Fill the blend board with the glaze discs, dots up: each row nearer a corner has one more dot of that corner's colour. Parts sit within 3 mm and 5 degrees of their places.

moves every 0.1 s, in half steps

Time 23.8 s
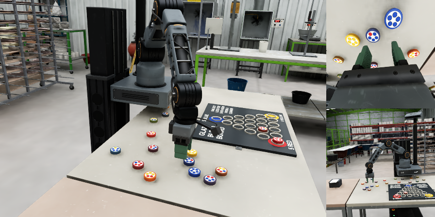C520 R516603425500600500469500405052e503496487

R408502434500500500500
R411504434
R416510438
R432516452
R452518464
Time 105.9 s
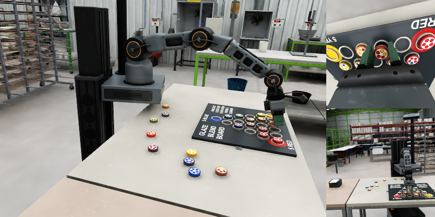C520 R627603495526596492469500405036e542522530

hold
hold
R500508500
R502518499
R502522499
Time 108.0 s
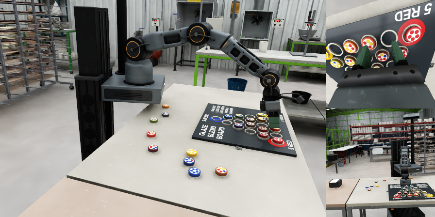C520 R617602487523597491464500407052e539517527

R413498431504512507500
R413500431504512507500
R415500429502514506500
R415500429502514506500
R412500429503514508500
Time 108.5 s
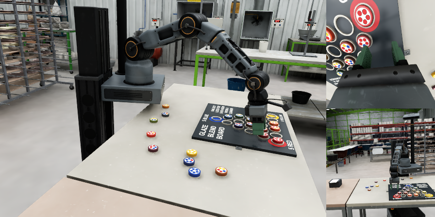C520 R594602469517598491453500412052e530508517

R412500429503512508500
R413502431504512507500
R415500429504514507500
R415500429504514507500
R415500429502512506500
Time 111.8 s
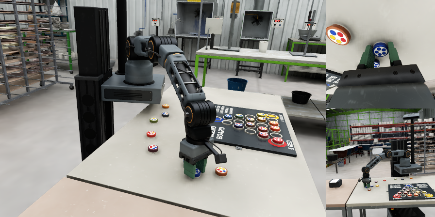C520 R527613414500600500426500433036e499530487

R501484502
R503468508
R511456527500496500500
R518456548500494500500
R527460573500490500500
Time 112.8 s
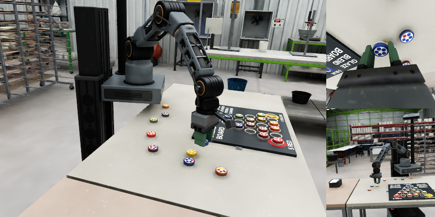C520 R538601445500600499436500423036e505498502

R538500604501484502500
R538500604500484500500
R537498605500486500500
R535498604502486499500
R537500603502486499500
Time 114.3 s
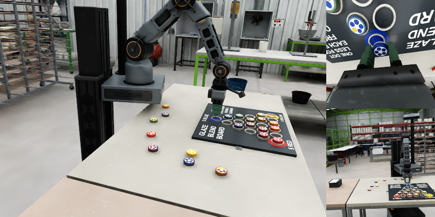C520 R565603521500600499468499405036e522483539

R505508511
hold
R500502500
hold
R500500500
R500502500
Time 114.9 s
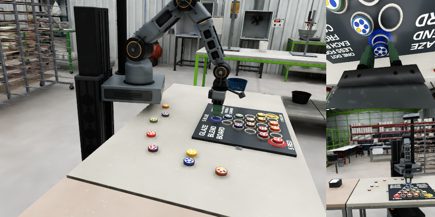C520 R566604523500600500469500405036e523483540

R502512499
R502522499
R502524499
R500520500
R498516501
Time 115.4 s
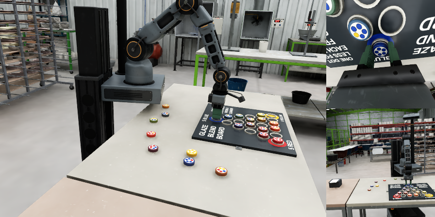C520 R566609523500600500469500405036e526486539

R500512500500500500510
R500506500500500500507
hold
hold
hold
hold
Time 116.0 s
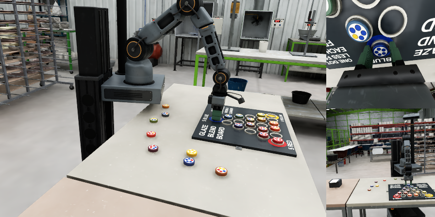C520 R566610523500600500469500405043e527488539

R497484499500500500509
R491468501
R476462507
R458468513
R436482519
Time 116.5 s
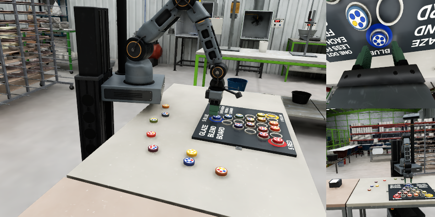C520 R561604524500600500469500405052e521481540

R417494524
R408502525
R415504523
R433508518
R451510513
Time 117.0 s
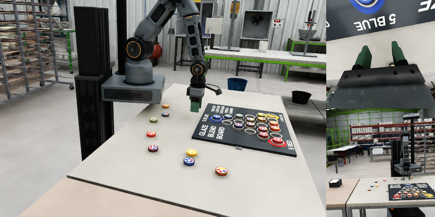C520 R541604530500600500469500405052e514475542

R474510508
R488508503
hold
R500502500
hold
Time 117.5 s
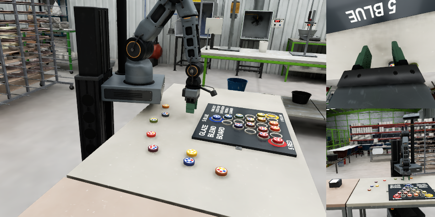C520 R537606531500600500469500405052e514475542

hold
B499500500
B491500500
B476500500
B460500500
B450500500
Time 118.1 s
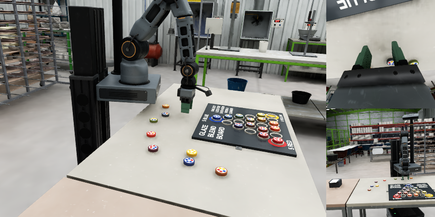C520 R528606532500600500469500405052e505475542

B446500499
B450500499
B461500499
B476500500
hold
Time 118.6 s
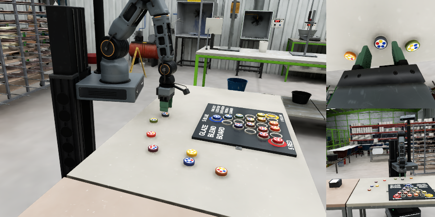C520 R506606533500600500469500405052e483475544

hold
hold
hold
hold
hold
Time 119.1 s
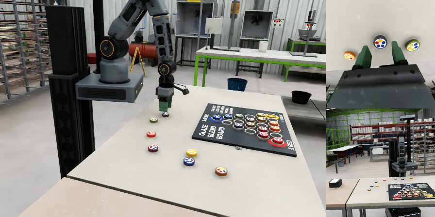C520 R506606533500600500469500405052e483475544

R500522500
R498540501500500500491
R500540500
R500524500
R500510500
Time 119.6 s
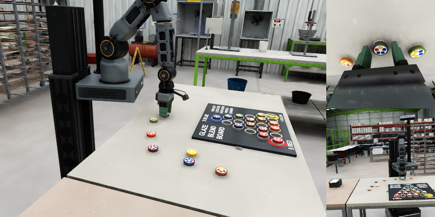C520 R506613533500600500469500405048e489481541

hold
hold
R500500500500500500483
hold
hold
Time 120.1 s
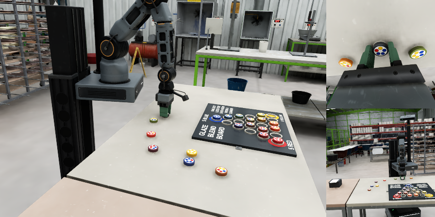C520 R506613533500600500469500405036e489481541

hold
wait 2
R502484499
R508468497
R526458495
R547458491
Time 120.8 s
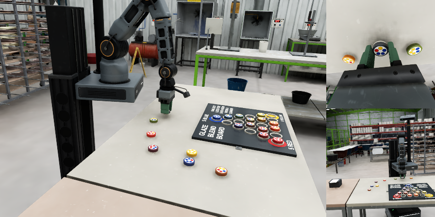C520 R508608533500600500469500405036e485477543

R572462486
R590470481
R599482480
R601494478
R603498477
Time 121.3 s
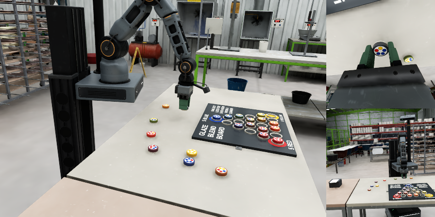C520 R530601528499600500469500405036e489480544

R601500478
R601500478
R600500477
R602500476
R601502478
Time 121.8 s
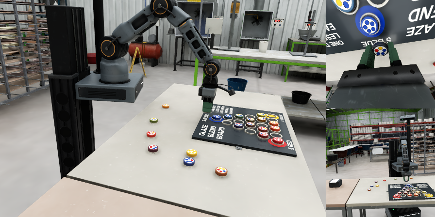C520 R557601522499600500469499405036e500492542

R601500478
R601500478
R598502478
R595508480
R577510482
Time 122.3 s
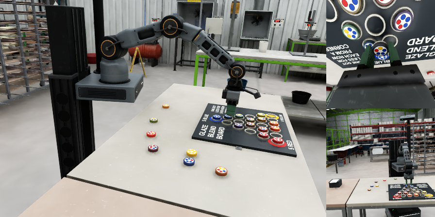C520 R583602517499600500469499405036e511514540

R554512488
R529510493
R512508497
R504504499
hold
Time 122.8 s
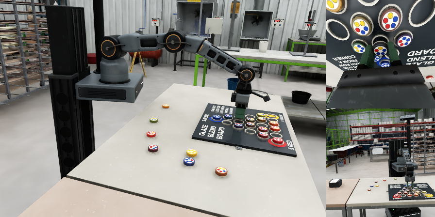C520 R590604515500600499469499405036e514527539

R500500500
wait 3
R500508500
R498518501
R498522501
R500520500
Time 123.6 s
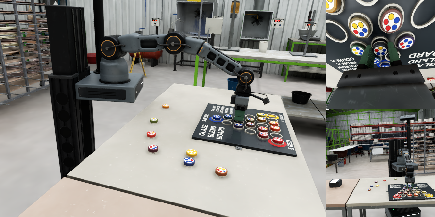C520 R590607515500600499469499405036e514528539

R500516500
R500512500502500499510
R500504500502500499507
hold
hold
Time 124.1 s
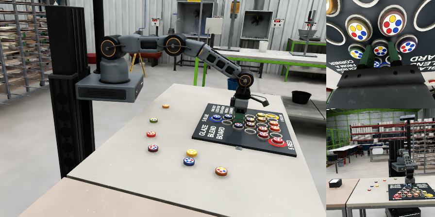C520 R590610515500600500468500405036e514530539

hold
hold
hold
hold
R497486499500498500509
R490470499
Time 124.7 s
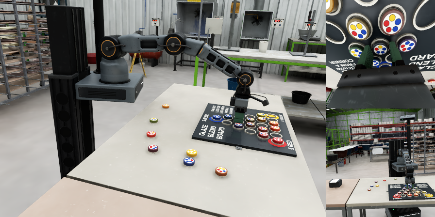C520 R590608515500600500469500405044e514529539

R473460499498492497500
R450462500498486494500
R422474499498480489500
R403488499497476488500
R390498501497472488500
